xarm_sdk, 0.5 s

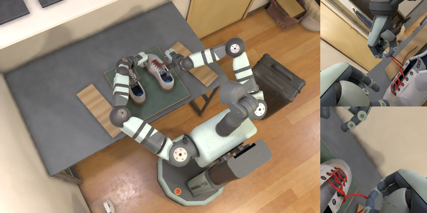R 572 -69 899, 21 -8 -97, 98 -2 22, 0, tips 15 34 91, 16 44 92, 5 37 53, -8 36 47. L 597 63 928, 5 -29 -95, -27 92 -30, 9, tips 13 -24 104, 13 -55 105, 5 -37 63, -8 -34 56. Base. Camera -35 455 2260, 26 -23 -94, -52 -85 6
right.set_servo_cartesian([572.0, -69.2, 898.6, 167.5, 4.4, 87.8])
right.set_gripper_position(0)
right.move_thumb(14.7, 34.0, 91.2)
right.move_index(16.3, 43.5, 91.8)
right.move_middle(5.1, 37.4, 52.6)
right.move_ring(-8.2, 35.7, 47.1)
left.set_servo_cartesian([596.9, 63.0, 927.5, -162.8, -1.8, -164.1])
left.set_gripper_position(98)
left.move_thumb(12.7, -23.8, 104.4)
left.move_index(12.7, -54.8, 105.0)
left.move_middle(5.2, -36.6, 62.5)
left.move_ring(-8.3, -33.5, 55.7)
base.move(0.0, 0.0, 0.0)

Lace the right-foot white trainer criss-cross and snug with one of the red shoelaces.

right.set_servo_cartesian([581.3, -72.2, 883.4, 167.5, -1.8, 97.6])
right.move_thumb(15.8, 41.7, 86.4)
right.move_index(17.2, 37.1, 87.9)
right.move_middle(5.2, 37.4, 52.5)
right.move_ring(-8.2, 34.9, 47.8)
left.set_servo_cartesian([597.0, 63.0, 927.4, -162.8, -1.8, -164.1])
left.set_gripper_position(99)
left.move_thumb(12.7, -23.3, 104.3)
left.move_index(12.7, -55.5, 105.2)
left.move_middle(5.1, -37.1, 62.1)
left.move_ring(-8.4, -33.8, 55.3)
base.move(-0.1, 0.0, 0.0)
